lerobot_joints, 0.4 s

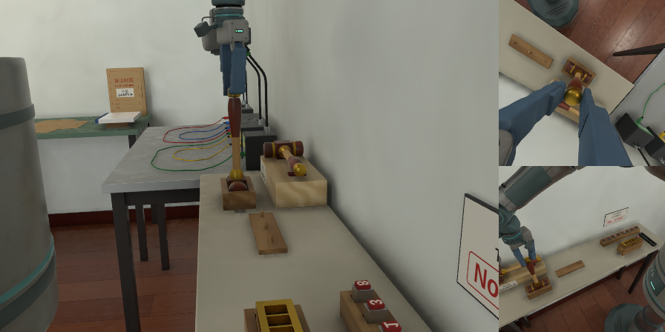R joints -2 58 68 0 54 40, 722 24 1077, -1 0 -100, 63 78 0, 28. Torso joints 407. Base. Camera -140 -510 1155, 84 48 -24, 49 -87 -3
{"j1.pos": -1.8, "j2.pos": 57.6, "j3.pos": 68.5, "j4.pos": 0.4, "j5.pos": 54.3, "j6.pos": 40.4, "grip.pos": 31, "t1.pos": 407.3, "forward.pos": 0.0, "left.pos": 0.0, "turn_left.pos": 0.0}

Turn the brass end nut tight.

{"j1.pos": -0.9, "j2.pos": 57.9, "j3.pos": 67.7, "j4.pos": -0.1, "j5.pos": 54.3, "j6.pos": 96.8, "grip.pos": 22, "t1.pos": 407.4, "forward.pos": 0.1, "left.pos": 0.1, "turn_left.pos": 0.0}
